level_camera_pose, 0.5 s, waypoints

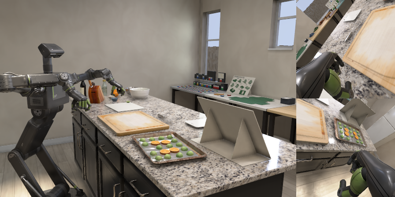R -399 357 1495, -1 100 -1, 97 1 -24, 29, tips 16 16 107, 16 78 108, 6 44 74, -10 40 66, -21 39 59. L -251 373 2113, 1 100 0, -100 1 8, 30, tips 16 -16 107, 16 -77 108, 6 -43 74, -10 -41 66, -22 -39 60. Base. Camera 534, 0 18 98, 100 0 0
R400589624499600499597501476029t500500500i500500500m500500500r500500500l500500500 L437593778501600500400501508030t500500500i500500500m500500500r500500500l500500500 B500500500

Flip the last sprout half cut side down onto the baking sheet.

R401589624499600500597501476029 L442603822500600500412500453030t500500499l500500499
